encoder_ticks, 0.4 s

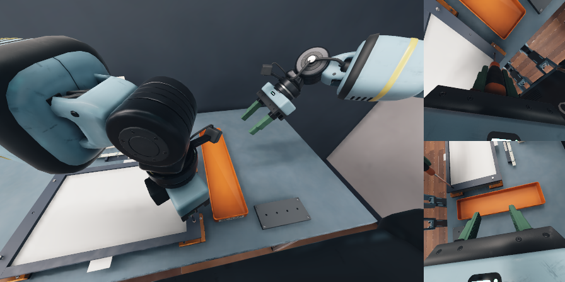R joints 141 53 -116 97 -41 60 118, 516 -195 215, 1 64 -77, 100 0 1, 62. L joints 135 17 -90 124 109 -84 41, 310 17 196, 1 -1 -100, -91 -42 -1, 29. Torso joints 429. Base. Head -10 45. Camera 182 -14 492, 70 -13 -70, -18 -98 0
3647,2654,726,3155,1585,2733,3393,62,3578,2241,1018,3457,3285,1096,2510,29,429,0,0,2048,1932,2557

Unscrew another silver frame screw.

3644,2653,725,3155,1585,2731,3391,62,3640,2228,957,3454,3321,1163,3121,0,431,0,0,2048,1932,2557
